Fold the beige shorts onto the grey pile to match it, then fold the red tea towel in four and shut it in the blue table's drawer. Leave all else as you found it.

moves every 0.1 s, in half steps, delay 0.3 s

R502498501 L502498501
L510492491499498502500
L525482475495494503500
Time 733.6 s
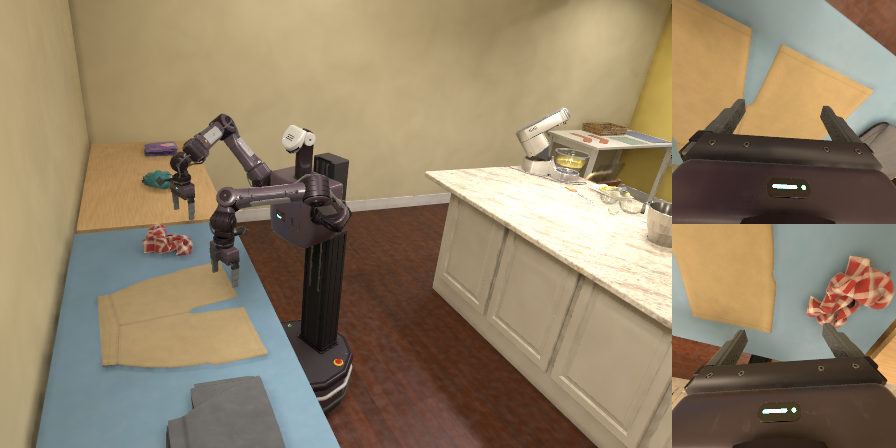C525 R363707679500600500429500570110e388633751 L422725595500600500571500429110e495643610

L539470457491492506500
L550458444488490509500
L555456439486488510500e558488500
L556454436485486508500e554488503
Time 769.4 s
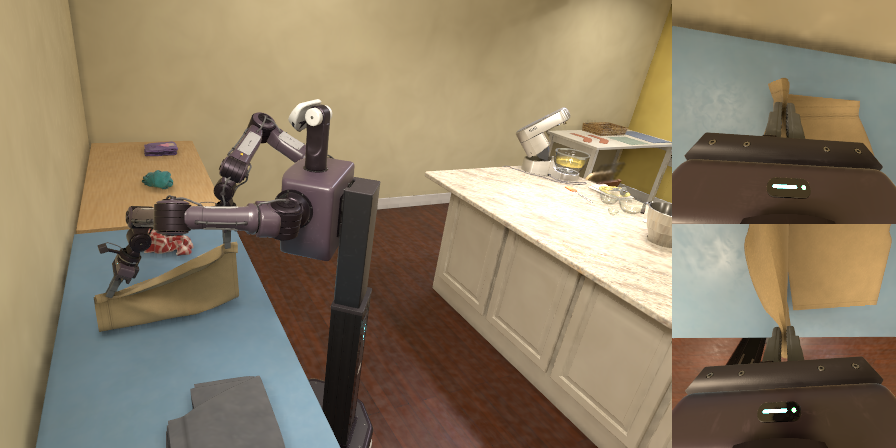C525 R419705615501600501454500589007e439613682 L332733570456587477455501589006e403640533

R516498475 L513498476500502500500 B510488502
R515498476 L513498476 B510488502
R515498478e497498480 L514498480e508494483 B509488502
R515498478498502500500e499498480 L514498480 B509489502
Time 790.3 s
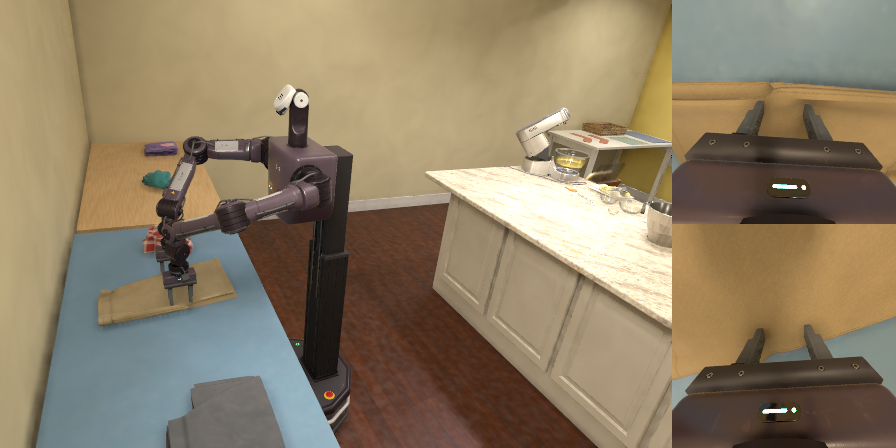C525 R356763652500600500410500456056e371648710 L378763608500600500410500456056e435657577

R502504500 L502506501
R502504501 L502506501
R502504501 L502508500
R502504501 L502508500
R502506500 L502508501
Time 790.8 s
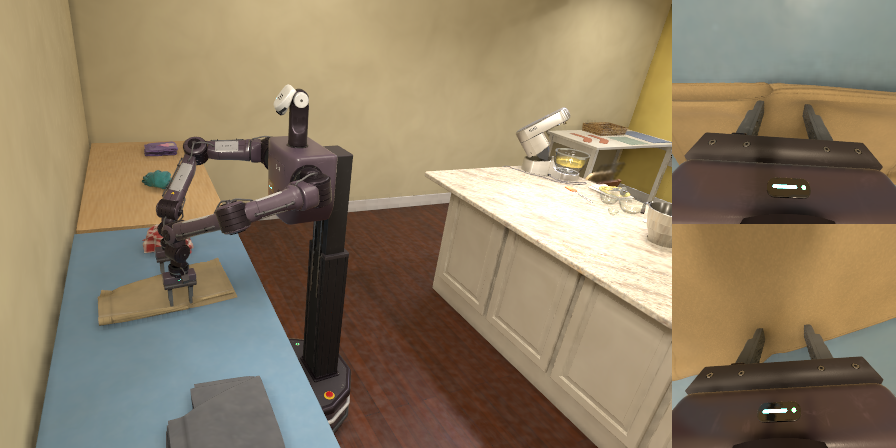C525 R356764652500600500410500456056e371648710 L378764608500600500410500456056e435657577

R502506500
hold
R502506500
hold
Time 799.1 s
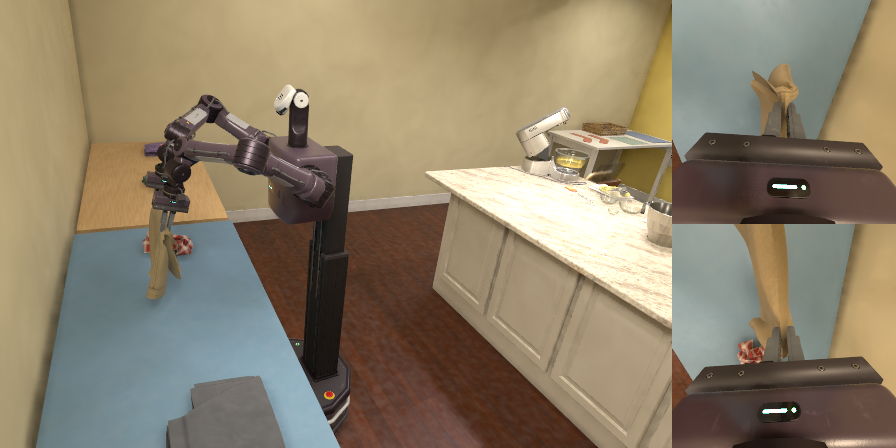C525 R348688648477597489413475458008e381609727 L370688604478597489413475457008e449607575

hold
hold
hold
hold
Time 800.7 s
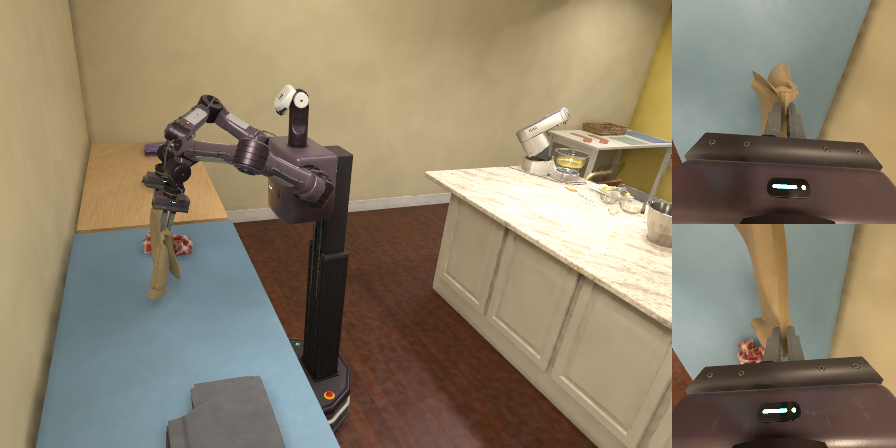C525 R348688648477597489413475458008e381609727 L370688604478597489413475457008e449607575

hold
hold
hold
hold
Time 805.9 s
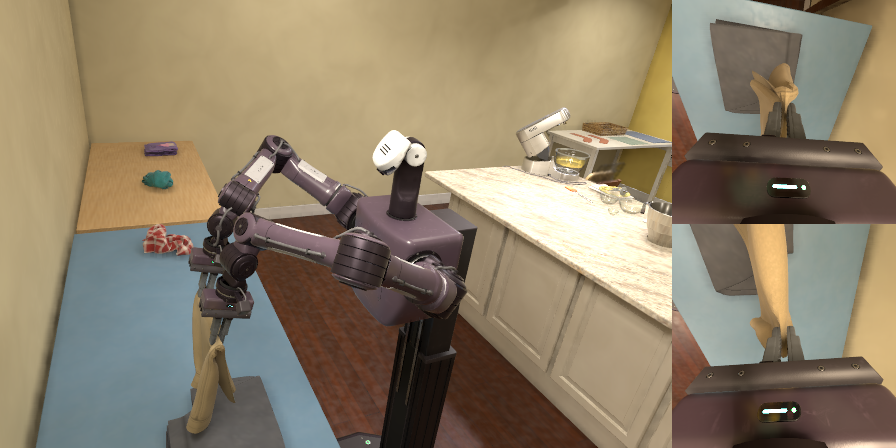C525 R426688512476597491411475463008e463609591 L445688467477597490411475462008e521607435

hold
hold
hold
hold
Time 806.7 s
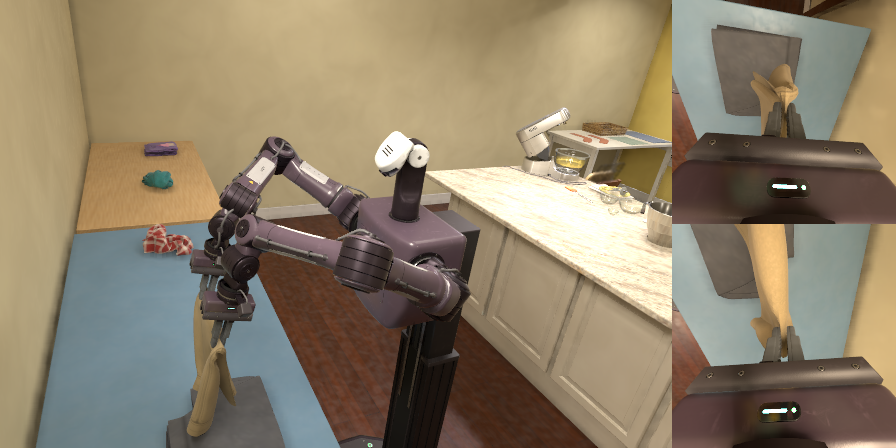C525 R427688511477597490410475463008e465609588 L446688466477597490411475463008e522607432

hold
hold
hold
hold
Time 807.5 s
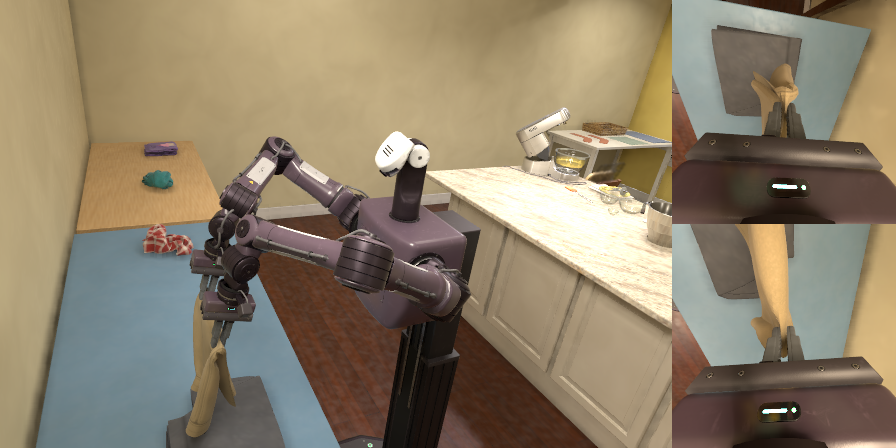C525 R427688511477597490410475463008e465609588 L446688465477597490411475463008e522607431

hold
hold
hold
hold
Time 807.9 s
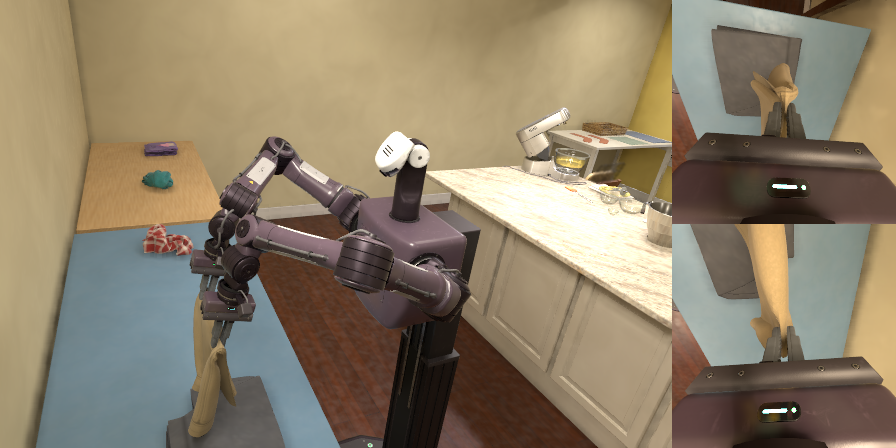C525 R427688511477597490410475463008e465609588 L446688465477597490411475463008e522607431

hold
hold
hold
hold
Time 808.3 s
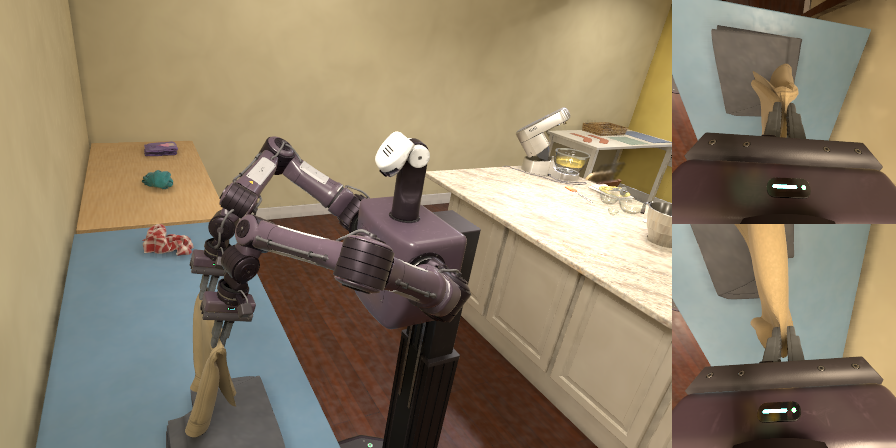C525 R427688511477597490410475463008e465609588 L446688465477597490411475463008e522607431

hold
hold
hold
hold
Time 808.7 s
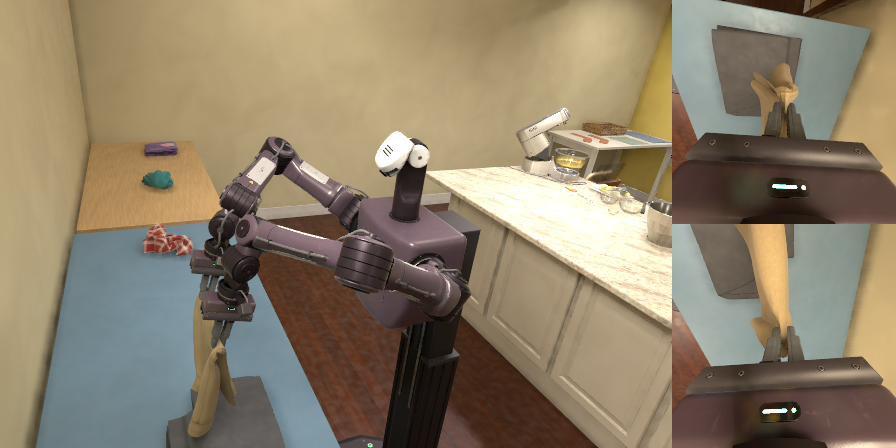C525 R427688511477597490410475463008e465609588 L446688465477597490411475463008e522607431

hold
hold
hold
hold
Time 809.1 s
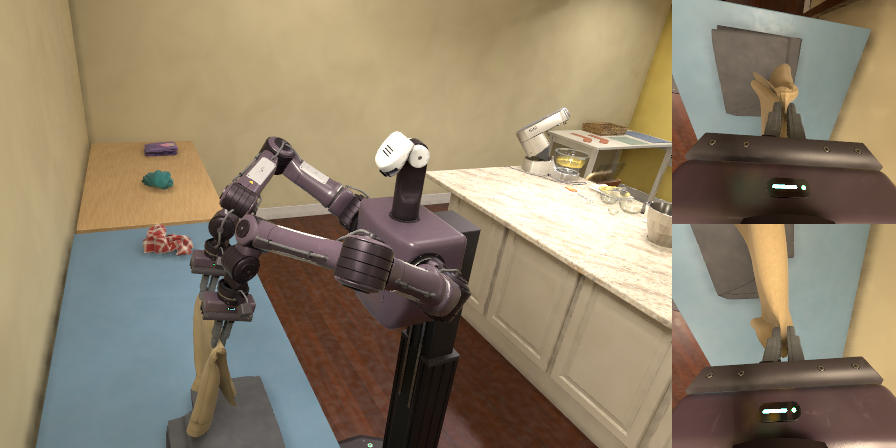C525 R427688511477597490410475463008e465609588 L446688465477597490411475463008e522607431

R488500486499500502500 L488500486499500502500
R472504472498500507500 L472504472498500507500
R459506459496500509500 L458508457496500509500
R452506448497500511500 L452508448496500509500
R450508447497500511500 L448506447497502511500
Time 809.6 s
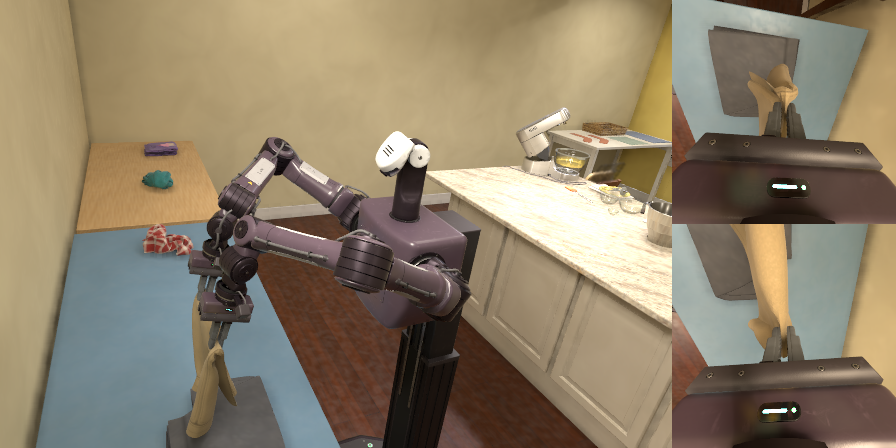C525 R425688509475596490411473463008e464609587 L443688464475596489411473463008e522607432

R450506447495500512500 L448506447495502512500
R448504449495500514500e496512443 L450506447495500514500e487514505
R449506451495500514500e498514441 L448504449495500514500
R448506449495500512500e498520441 L448504449495500512500
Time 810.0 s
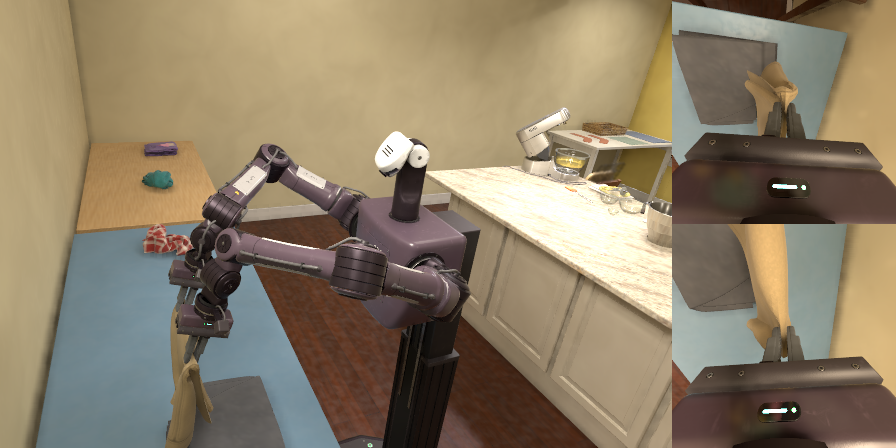C525 R413691498469594487413466464008e462611576 L432691452469594487413466464008e521611431

R448506449495500512500 L448506449495500512500
R448506449495500512500 L448506447495500512500
R450506451495500512500 L450506451495500512500
R464504464496500509500 L464504464496500509500
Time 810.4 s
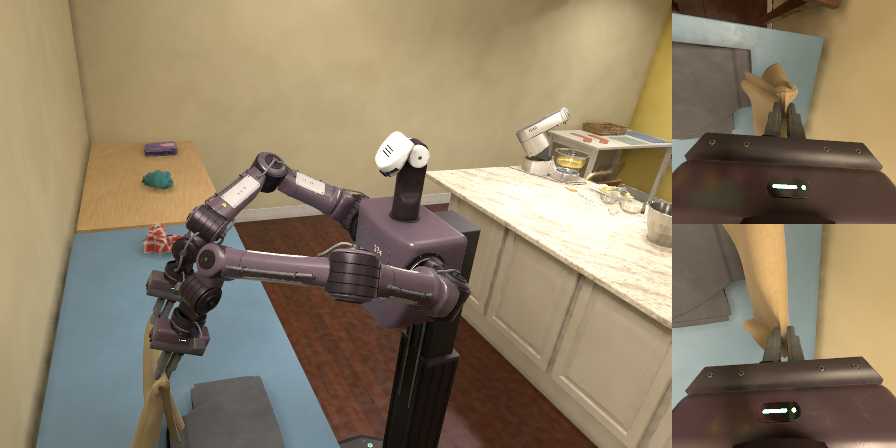C525 R401693486461591484416458465008e461614564 L419693441461591484416458465008e518614432

R480502478498500507500 L478502479498500507500
R497506495497502505500 L496504493
R510514506 L511512503499500504500
R517520510499500504500 L519522510499500504500
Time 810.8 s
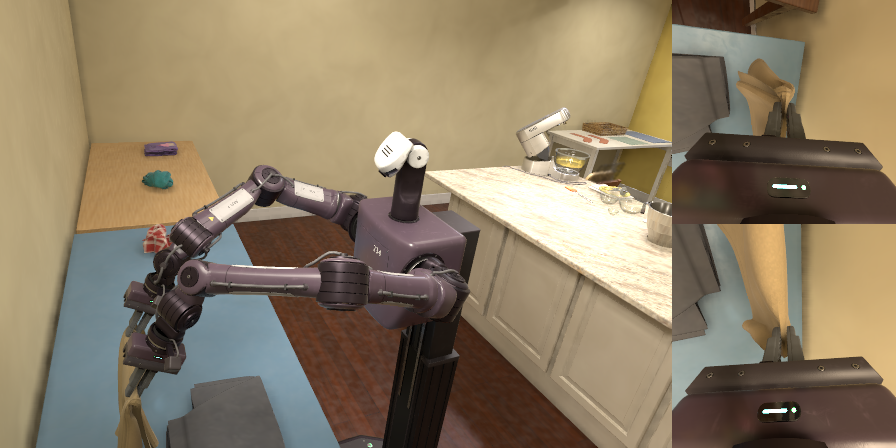C525 R391695476455587482419451466008e462620553 L409695431455587481419451467008e514619433

R521526509 L519528510499500504500
R521530509499500502500 L519528510499500504500
R521530509497500503500 L523528509499500504500
R524526513497500505500e494506510 L525526510
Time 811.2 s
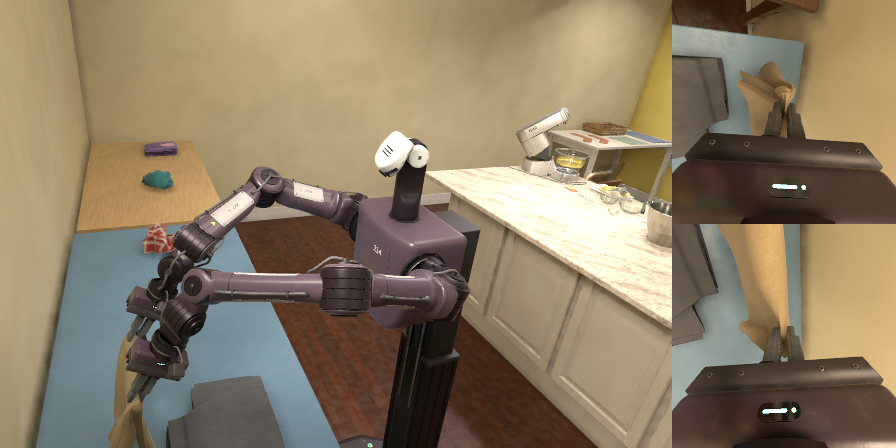C525 R393699476452586481421449467008e461621554 L410699431452586481421449467008e515620431

R526524512 L526524512499500502500
R528522514499500502500 L528522512497500503500e504520484
R528522514499500502500 L530522511
R528522512499500504500 L530522511499500504500
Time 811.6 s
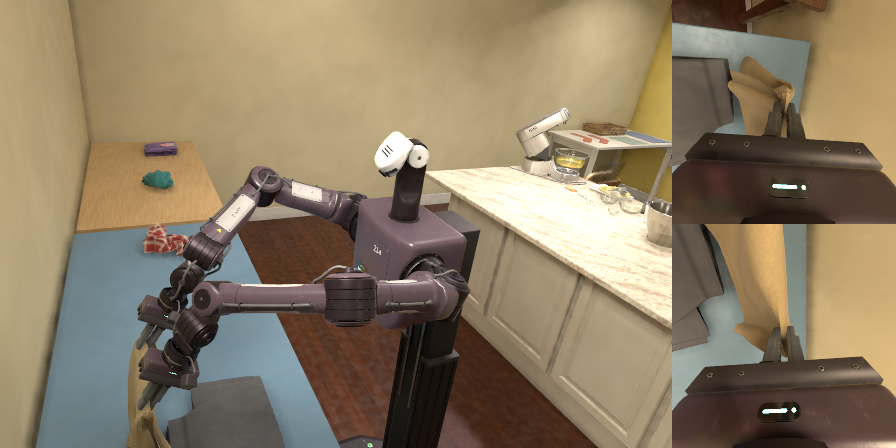C525 R397705478450584480422446468008e460622558 L415705433450585480422447468008e518622426

R528522512 L528522512
R530520513499500502500 L530520513499500502500
R531518515499500504500 L531518515499500502500
R531516515 L531516515499500504500
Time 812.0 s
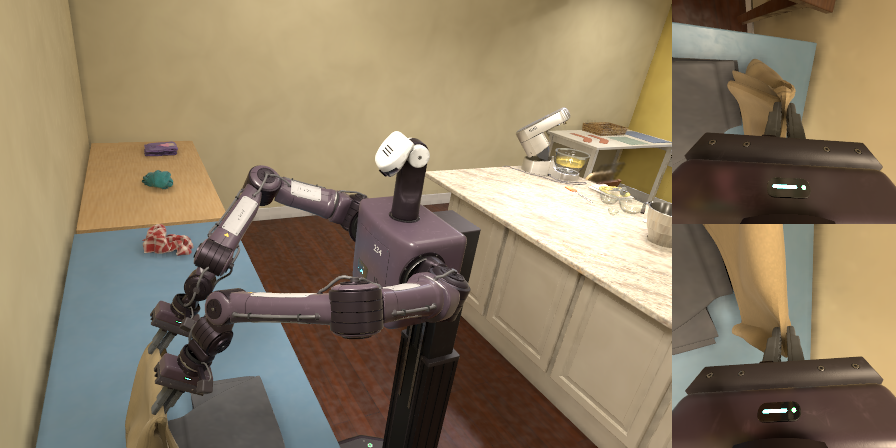C525 R403711480448583479423444469008e458623561 L421711435448583479423444468008e520625422

R531516515499500502500 L532516513
R533516515499500502500 L532518513499500502500
R533516515499500504500e500500502 L532516513499500502500
R533514515 L533514515499500502500
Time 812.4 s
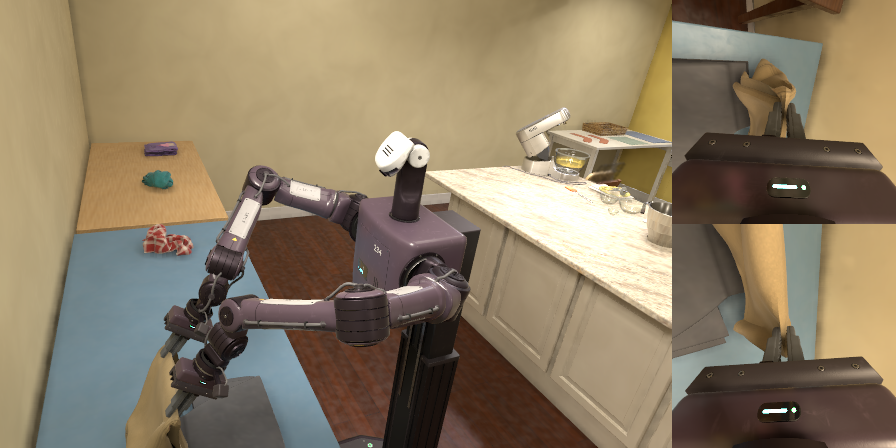C525 R409715483447582478424442469008e458624564 L427715438446582478425442469008e523626419

R532510513499500502500 L534512514499500504500e503500497
R533510515499500502500 L534512514499500504500e503500497
R533512515499500504500 L533508515499500502500
R526508512 L526506512499500502500
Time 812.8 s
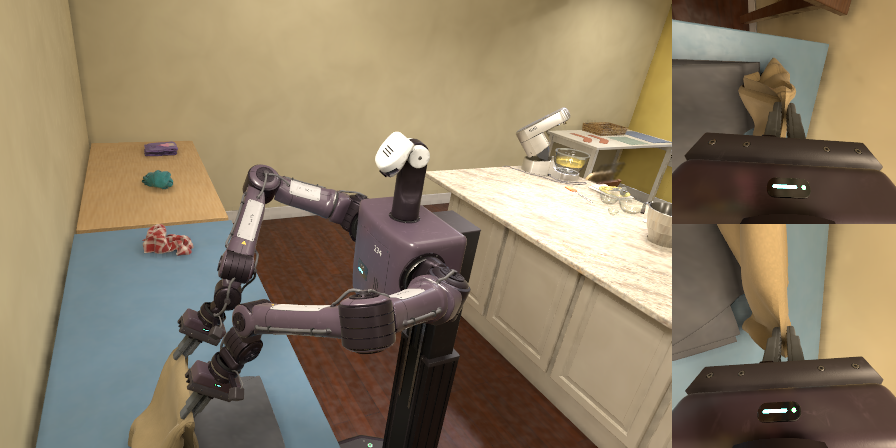C525 R416719486445580478426440469008e457624566 L434719441445580478426440469008e525627416

R518506508 L516504506
L509502504
hold
hold
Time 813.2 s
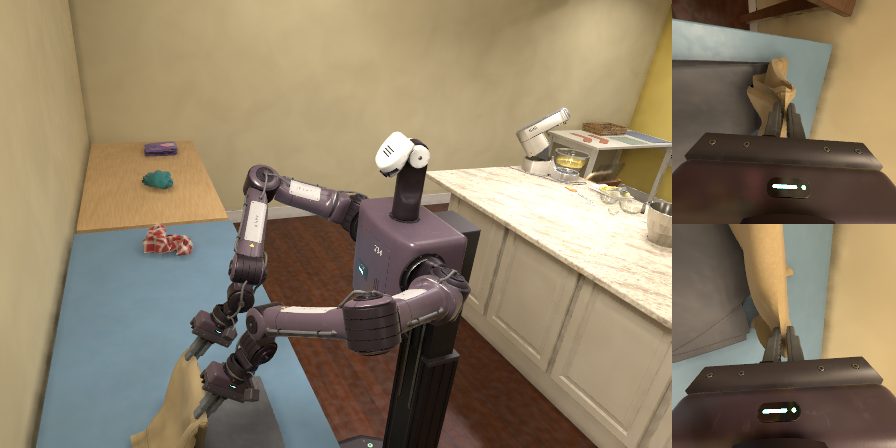C525 R422721489443579477427439470008e457625568 L440721443443579477427439470008e527627415

hold
hold
R503498503
R501498504 L500498502
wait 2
L502496501
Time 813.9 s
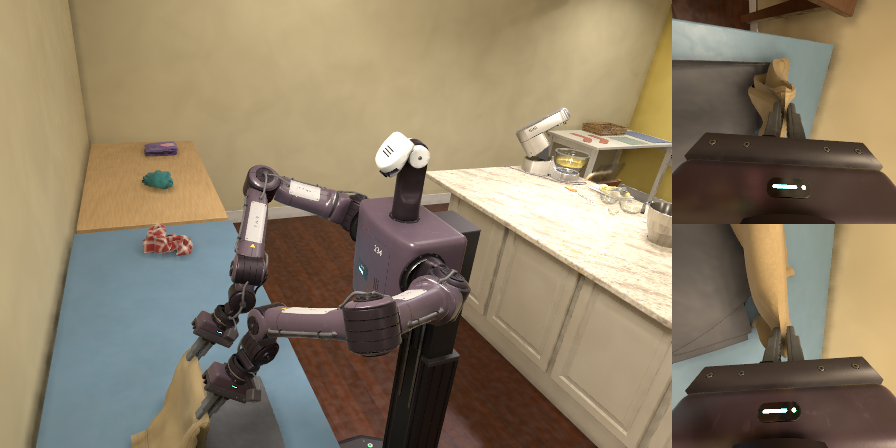C525 R422722489443579477427439470008e457625568 L440722444443579477427439470008e527627415

hold
hold
L502498501
hold
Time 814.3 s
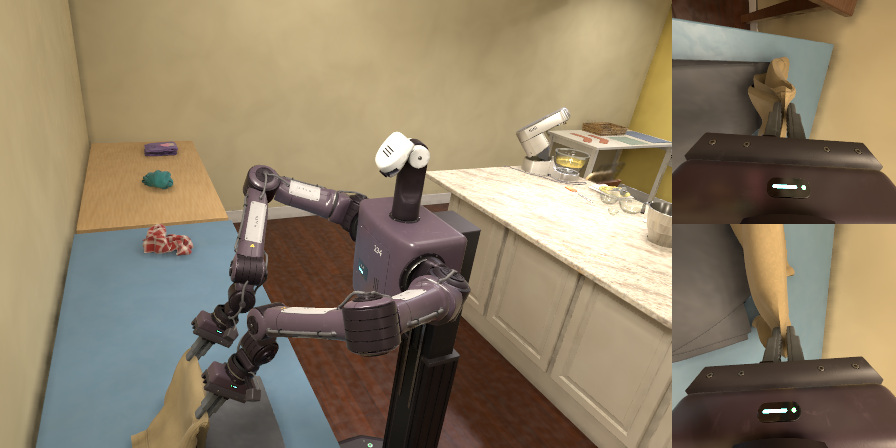C525 R422722489443579477427439470008e457625568 L440722444443579477427439470008e527627415

R510500506499500502500 L509502504498500500500
R517504510 L517504508499500502500
R526508512499500502500 L526508512499500502500
R533510515499500502500 L533510515499500502500
R533512516499500502500 L535512516499500502500
R533512516499500502500 L533510516499500502500
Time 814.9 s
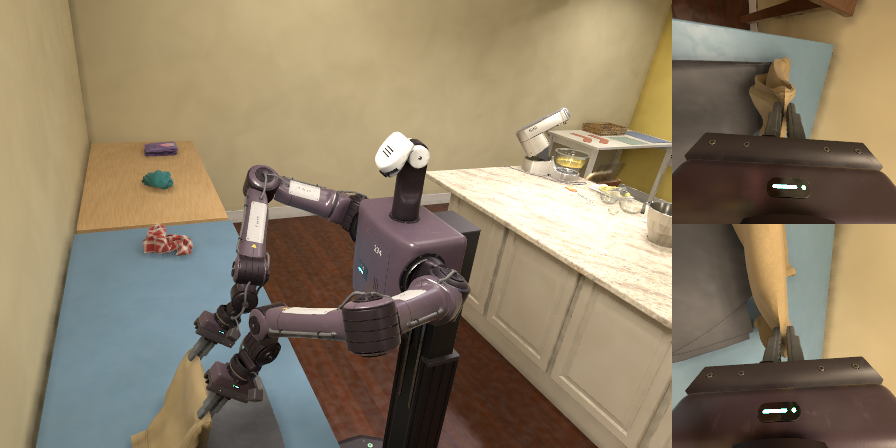C525 R424722490443578477427438470008e457625569 L442722445443579477427438470008e527628415

R534514514499500504500e500504492 L533512515499500502500e496504501
R533514515e500504490 L533514515499500502500
R530516513499500502500e498510492 L531516515499500502500e499520496
R530520513499500502500 L530520513499500504500e501534489
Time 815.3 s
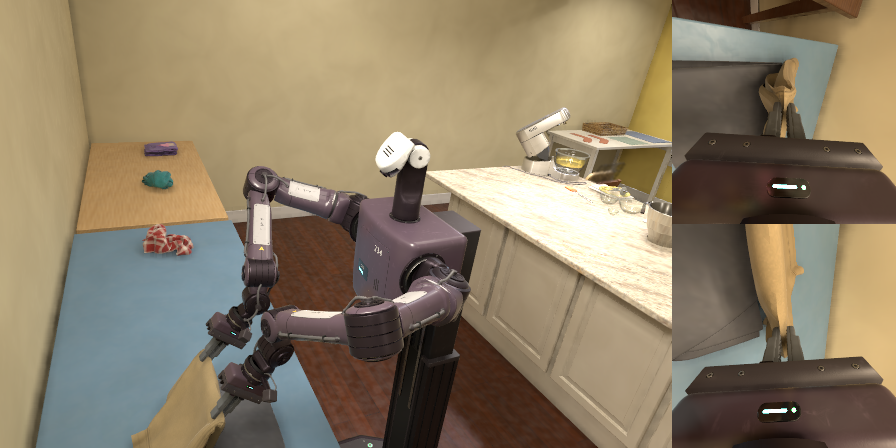C525 R431725493441577476429436471008e456627569 L449725448441577476428437471007e528629414

R530524513499500504500 L528524512497500505500e502534491
R528524512 L528524512
R528524512499500502500 L528524514499500502500
R526524512499500504500 L528524514499500504500
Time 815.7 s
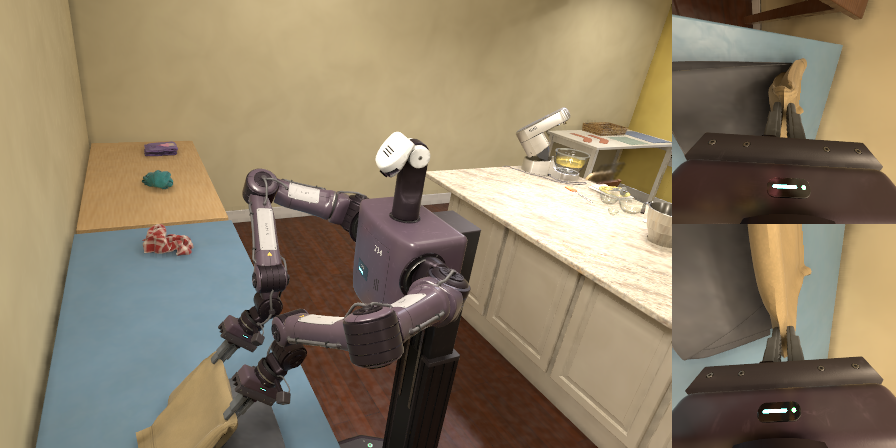C525 R437729496440576475430435471008e456628567 L455729450440576475430435471007e528633412

R526524512497500505500e496532493 L528524512e499526494
R528524512e493544504 L526524512499500502500e506536492
R526526512499502502500e494542501 L526526512499500504500e503534495
R526528512 L525526510
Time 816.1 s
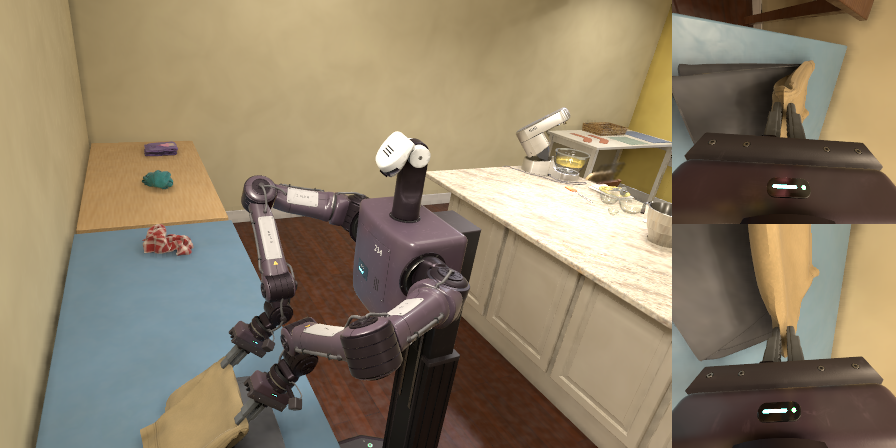C525 R443735498438574474432433472007e456633564 L461735453438574474431433472007e528638412

R525528510499500504500 L523526511499500502500
R523526511 L523526511499500502500
R523528511499500502500 L525528510499500502500
R523526511499500502500 L524526513499500502500
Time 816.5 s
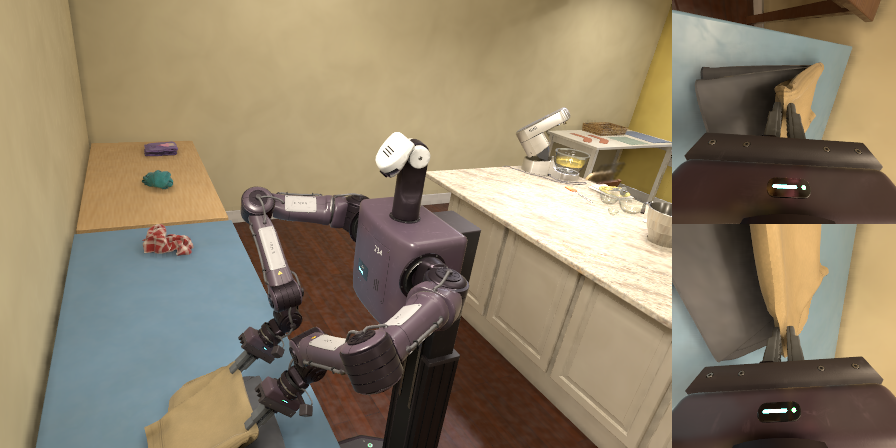C525 R448742501436572474433431473007e455642564 L466741455436572474433431473007e528644411

R521522509 L519522510
R514514507 L514514505500500502500
R509506504 L509506504
hold
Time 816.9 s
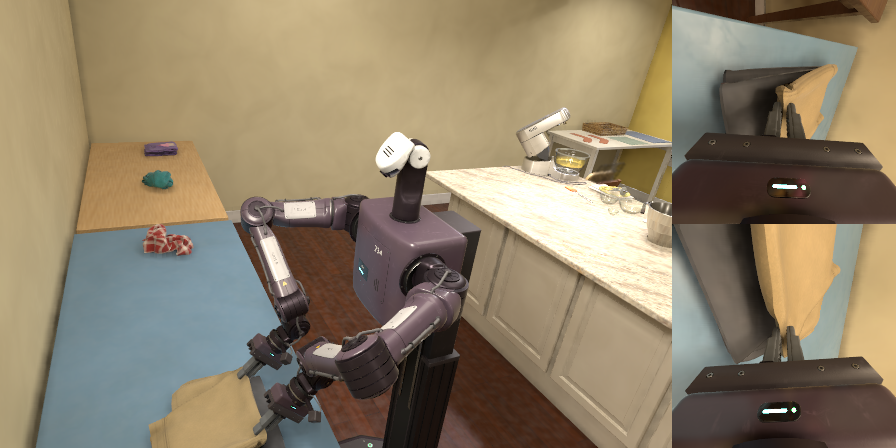C525 R453748502435571473434429473007e455648561 L471748457435571473434430473007e526649413

R502498501
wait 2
R505500505 L505500505
R512504505 L510504508
R517508508 L515510509
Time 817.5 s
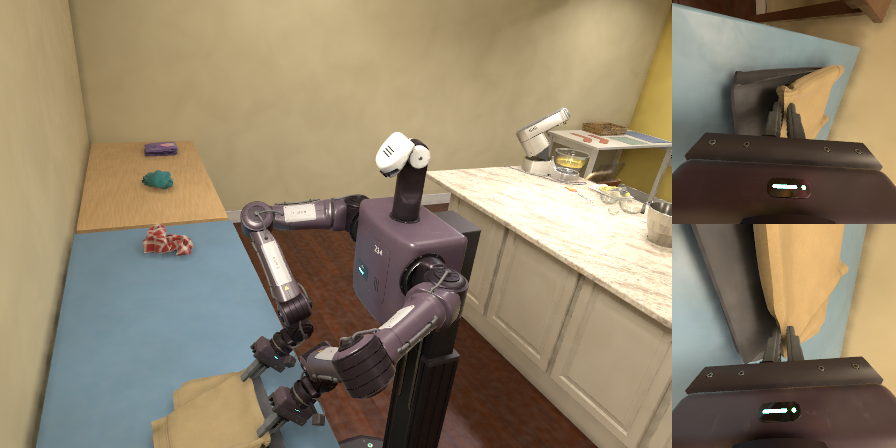C525 R455750503435571473435429473007e455651561 L473750457434571473435429473007e525649413

R519510510500500502500 L519512510
R521512511e504518491 L521512511
R523512511e503516489 L521512511
R523510511e501518496 L521510511
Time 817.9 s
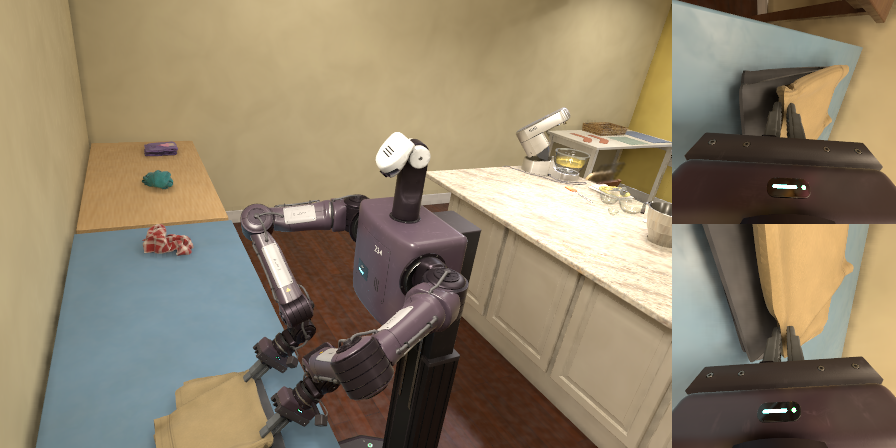C525 R457752504434571473435429473007e455652561 L475752459435571473435429473007e525650414

R523508511 L523508511
R521506509 L521506509
R516504506 L517504508
R510502506
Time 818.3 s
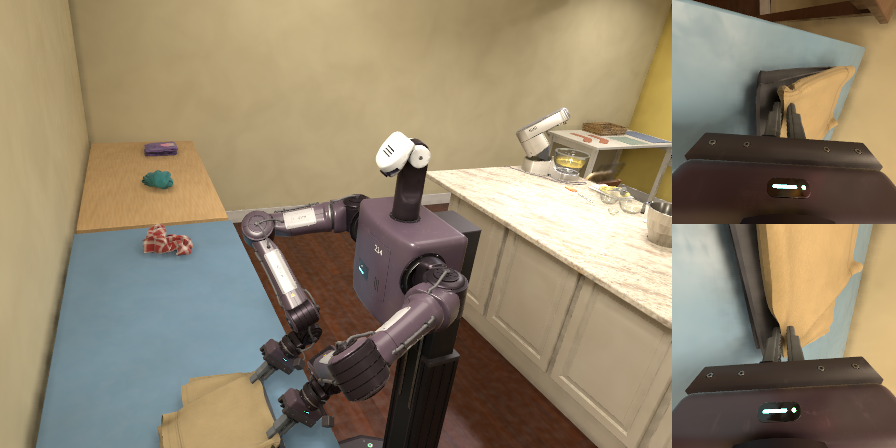C525 R461755506434570473435429473008e456657559 L479755461434570473435429473008e524652415

hold
L505502503
R504498501
hold
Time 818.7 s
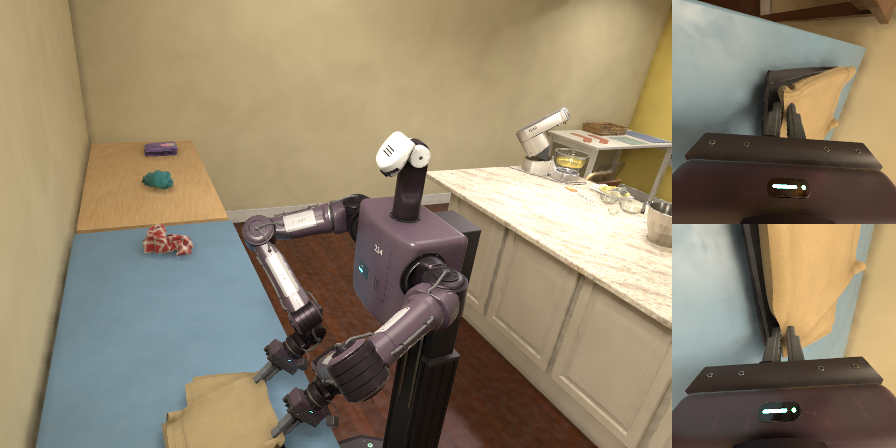C525 R463755507434570473435428474008e457661560 L481755462434570473435429473008e523654415

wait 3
Le494496508
Le480488517
Le471484526
Le470482530
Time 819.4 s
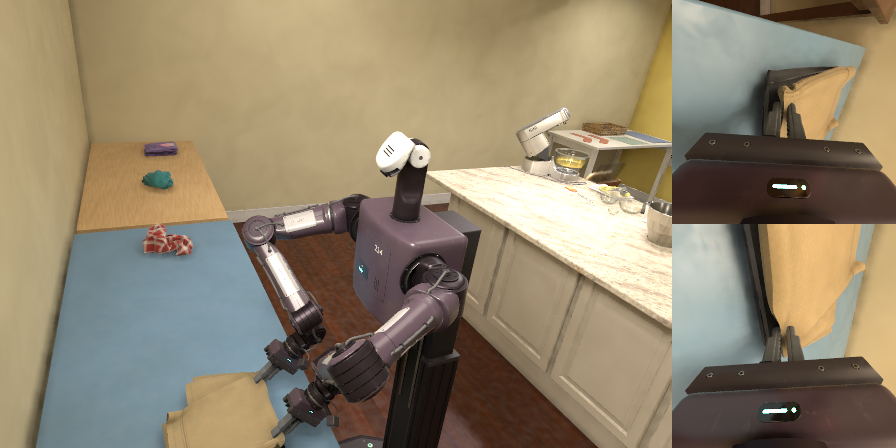C525 R463755507434570473435429473008e457662560 L481755462434570473435428474008e523654415

R502498501500500498520 L502502501499500496520e473486525
R502496501 L502500501
R502494500 L502496500
R500494500502500500500 L502496500501500498500
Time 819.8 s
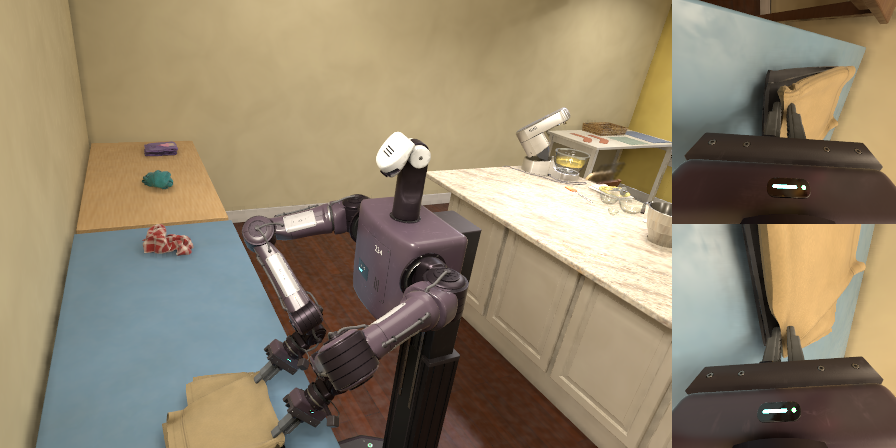C525 R463755507434570473435429473008e457662560 L481755462434570473435428474008e518651420

R500494500 L500496500501500498500
R500492498500500498500 L504498501
R504490499 L507496502
R509488504 L509492504
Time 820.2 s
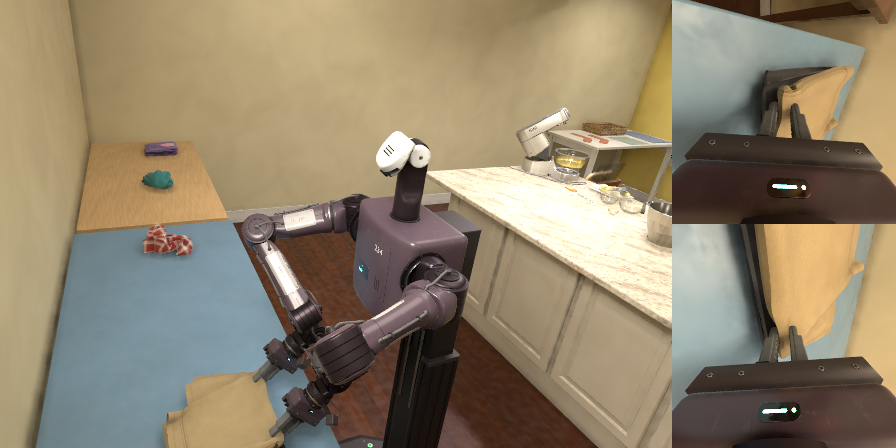C525 R463755507434571473435429473021e457660561 L481754461434570473435429474025e517649421

R516486506 L512486507
R520482507 L518482508
R528480503500500498500e506488459 L521480509
R524480506500500500500e516430393 L519480510
